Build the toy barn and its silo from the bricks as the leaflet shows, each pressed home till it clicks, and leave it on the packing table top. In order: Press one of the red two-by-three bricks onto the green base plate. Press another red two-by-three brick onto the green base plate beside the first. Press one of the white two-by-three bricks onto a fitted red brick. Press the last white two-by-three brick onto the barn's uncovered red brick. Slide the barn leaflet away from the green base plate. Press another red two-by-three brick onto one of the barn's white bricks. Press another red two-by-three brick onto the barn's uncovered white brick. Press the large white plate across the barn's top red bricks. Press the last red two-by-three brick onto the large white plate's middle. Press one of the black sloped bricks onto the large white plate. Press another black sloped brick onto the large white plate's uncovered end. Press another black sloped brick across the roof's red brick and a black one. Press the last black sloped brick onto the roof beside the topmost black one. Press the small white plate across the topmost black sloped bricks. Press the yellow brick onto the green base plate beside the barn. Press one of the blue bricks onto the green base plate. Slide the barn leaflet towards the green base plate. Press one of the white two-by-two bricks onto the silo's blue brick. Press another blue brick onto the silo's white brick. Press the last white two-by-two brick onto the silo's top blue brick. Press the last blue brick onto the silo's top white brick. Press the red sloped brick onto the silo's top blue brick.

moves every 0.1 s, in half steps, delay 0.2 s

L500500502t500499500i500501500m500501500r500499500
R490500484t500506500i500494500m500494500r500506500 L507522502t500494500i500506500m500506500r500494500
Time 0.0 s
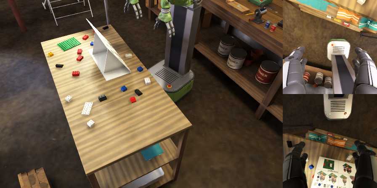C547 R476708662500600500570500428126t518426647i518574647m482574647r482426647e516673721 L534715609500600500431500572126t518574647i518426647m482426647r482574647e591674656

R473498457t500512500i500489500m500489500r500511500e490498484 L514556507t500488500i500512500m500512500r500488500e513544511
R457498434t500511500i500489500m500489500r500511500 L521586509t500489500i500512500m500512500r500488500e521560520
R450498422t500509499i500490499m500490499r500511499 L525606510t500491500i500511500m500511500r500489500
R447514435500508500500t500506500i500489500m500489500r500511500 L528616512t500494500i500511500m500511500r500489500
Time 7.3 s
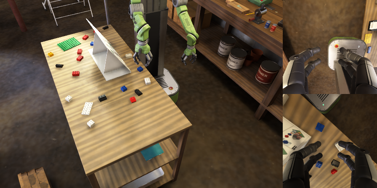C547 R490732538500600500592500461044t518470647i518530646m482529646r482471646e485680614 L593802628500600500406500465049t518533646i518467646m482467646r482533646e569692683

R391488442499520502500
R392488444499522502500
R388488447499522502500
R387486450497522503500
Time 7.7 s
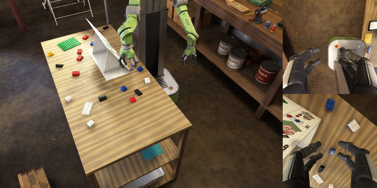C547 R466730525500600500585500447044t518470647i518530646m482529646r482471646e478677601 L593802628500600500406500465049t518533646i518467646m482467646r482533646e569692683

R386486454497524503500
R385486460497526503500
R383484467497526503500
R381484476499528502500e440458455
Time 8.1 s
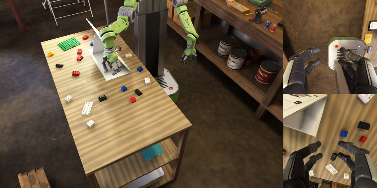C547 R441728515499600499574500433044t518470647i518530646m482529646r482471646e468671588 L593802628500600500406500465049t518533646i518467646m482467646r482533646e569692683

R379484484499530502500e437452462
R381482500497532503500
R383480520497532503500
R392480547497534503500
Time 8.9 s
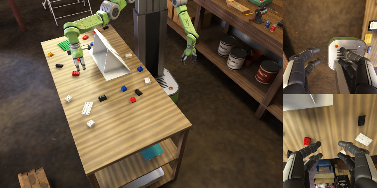C547 R392722524496600497535499406044t518470647i518530646m482529646r482471646e444662585 L593802628500600500406500465049t518533646i518467646m482467646r482533646e569692683

R438514581498526500500
R449534568500522500500
R458548556500518502500
R474560535500512502500
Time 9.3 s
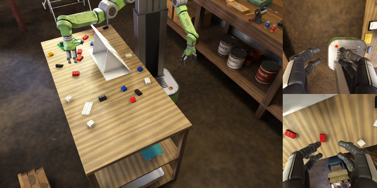C547 R378725542496600497516498401044t518470647i518530646m482529646r482471646e440665594 L593802628500600500406500465049t518533646i518467646m482467646r482533646e569692683

R490568517
R499572506
R503570503
R502566501
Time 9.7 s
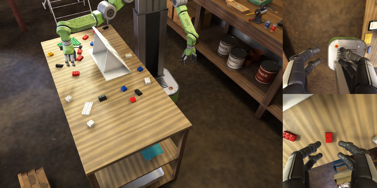C547 R374740547495600498510498401044t518470647i518530646m482529646r482471646e438669596 L593802628500600500406500465049t518533646i518467646m482467646r482533646e569692683

R502558501
R502534501
R502510501
hold
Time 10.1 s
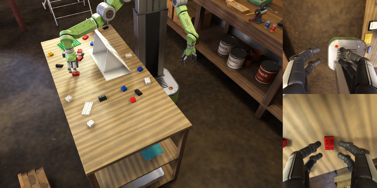C547 R375752547495600498510498401044t518470647i518530646m482529646r482471646e436670595 L593802628500600500406500465049t518533646i518467646m482467646r482533646e569692683

hold
hold
hold
hold
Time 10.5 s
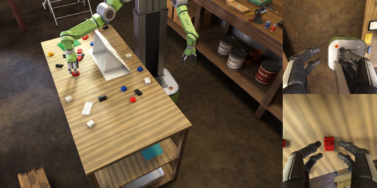C547 R375752547495600497510498401044t518470647i518530646m482529646r482471646e437670595 L593802628500600500406500465049t518533646i518467646m482467646r482533646e569692683

R500496502
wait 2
R503498503
hold
R502506501500502500500
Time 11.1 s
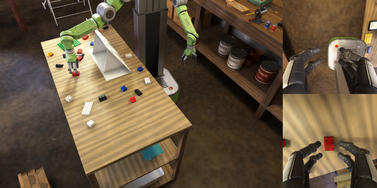C547 R375752547495600497510498401044t518470647i518530646m482529646r482471646e437670595 L593802628500600500406500465049t518533646i518467646m482467646r482533646e569692683

R503520503
R503532503
R501534504
R501524504498502500500
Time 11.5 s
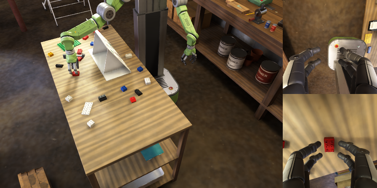C547 R375756547495600498510498400044t518470647i518530646m482529646r482471646e436670594 L593802628500600500406500465049t518533646i518467646m482467646r482533646e569692683

hold
R503500503
hold
hold
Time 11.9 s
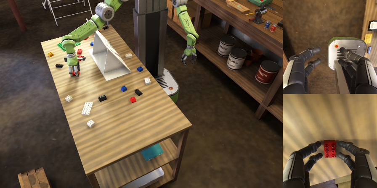C547 R375760548495600497509497400044t518470647i518530646m482529646r482471646e435669594 L593802628500600500406500465049t518533646i518467646m482467646r482533646e569692683

Rt500506500i500495500m500495500r500505500
R500498500500498500500t500511500i500490500m500489500r500511500
Rt500512500i500489500m500489500r500511500
R500498502500500500500t500511500i500489500m500489500r500511500
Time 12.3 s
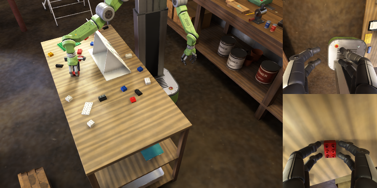C547 R375760548495600497509497400039t518473647i518528646m482527646r482473646e435669594 L593802628500600500406500465049t518533646i518467646m482467646r482533646e569692683

Rt500504498i500494498m500493498r500507498
R503494503t500515493i500478491m500477490r500522490
R504468499500492500500t500525487i500464481m500463480r500536481
R504442493502478500500t500529485i500461478m500460477r500540477
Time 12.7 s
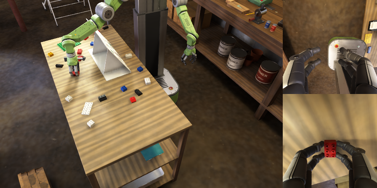C547 R375760548495600497509498400027t518479647i518523647m482522647r482479647e435669594 L593802628500600500406500465049t518533646i518467646m482467646r482533646e569692683

R506440484502456500500t500528486i500462479r500539478
R511450477504438499500i500462480m500461478
R512458474504428499500
R510462473504426499500
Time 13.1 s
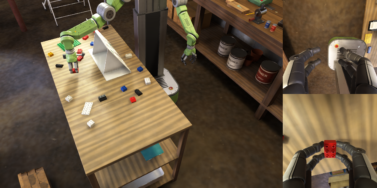C547 R376749545496600497533499406025t518481646i518521646m482520646r482480646e437668594 L593802628500600500406500465049t518533646i518467646m482467646r482533646e569692683

R512464472504426499500e493468479
R512462472504426499500
R510462473501426498500
R512464474501426498500
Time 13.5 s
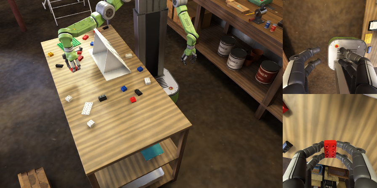C547 R378740537498600499582501443025t518481646i518521646m482520646r482480646e436662589 L593802627500600500406500465049t518533646i518467646m482467646r482533646e569691682

R510460475501426498500
R510462475501426498500
R512462472500426498500
R512462472500424498500
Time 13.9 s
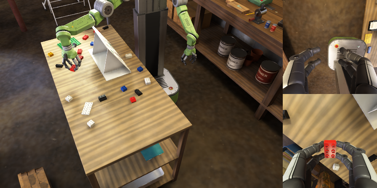C547 R380733532500600499599500489025t518481646i518521646m482520646r482480646e435656585 L593802628500600500406500465049t518533646i518467646m482467646r482533646e569691682

R510462475499424496500
R512462474499426496500
R512462474500426498500e496476476
R510462475498426499500e497480478
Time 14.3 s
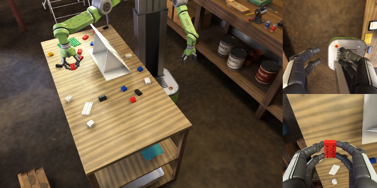C547 R383725525503600500586497551025t518481646i518521646m482520646r482480646e434649580 L593802627500600500406500465049t518533646i518467646m482467646r482533646e569691682

R512462474497426497500e495474481
R512462474497428497500e494474477 Le500500502
R509468479499438496500e495472481
R507474486497454497500e494478485 Le500500502
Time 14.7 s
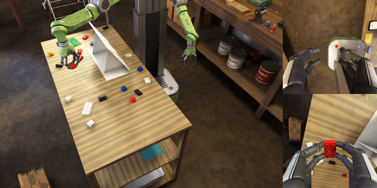C547 R385717518505600501546497589025t518481646i518521646m482520646r482480646e433644575 L593802628500600500406500465049t518533646i518467646m482467646r482533646e569692683

R505484495498474499500e499490494
R502494500e499498496 Le500496500
hold
R503498503
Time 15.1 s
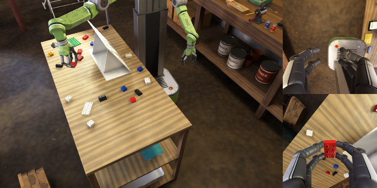C547 R386714516506600501525498597025t518481646i518521646m482520646r482480646e433641574 L593802627500600500406500465049t518533646i518467646m482467646r482533646e569692683

R503496503500500500500
B500500499
B498502490
B495504474
